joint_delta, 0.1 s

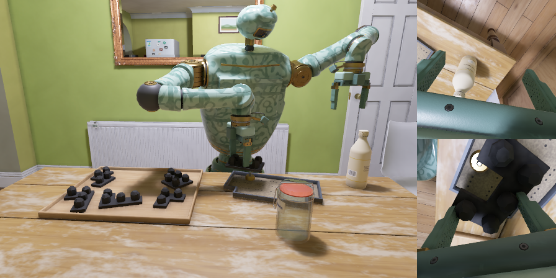R joints 94 37 -89 125 -140 110 -50, 430 -121 747, 0 -1 -100, 98 21 0, 81. L joints 3 120 25 133 143 -90 77, 403 304 916, 0 0 -100, 0 100 0, 110. Torso joints 153. Base. Camera 1243 -393 1040, -95 19 -25, 20 98 0

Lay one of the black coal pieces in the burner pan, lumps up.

R490471491479491486497490 L500499500500500500500500 B500500500
